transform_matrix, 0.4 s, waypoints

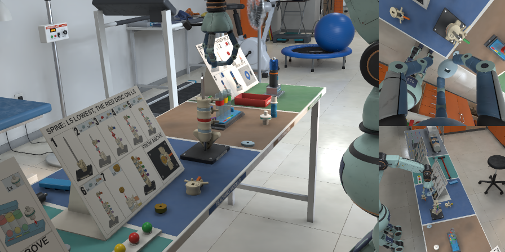R 462 -51 323, 0 0 -100, 5 -100 0, 46, tips 0 -28 145, 29 14 146, -29 14 146. Base. Camera -124 1202 590, 46 -83 -32, -88 -47 -5
matrix: 0.999 0.052 -0.004 0.462 0.052 -0.999 0.004 -0.051 -0.004 -0.004 -1.000 0.323; gripper: 0.046; thumb: 0.000 -0.028 0.145; index: 0.029 0.014 0.146; middle: -0.029 0.014 0.146
base: 0.000 0.000 0.000

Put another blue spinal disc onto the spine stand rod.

matrix: 0.999 0.048 -0.002 0.506 0.048 -0.999 0.000 -0.047 -0.002 0.000 -1.000 0.316; gripper: 0.031; thumb: 0.000 -0.028 0.144; index: 0.023 0.013 0.144; middle: -0.022 0.013 0.144
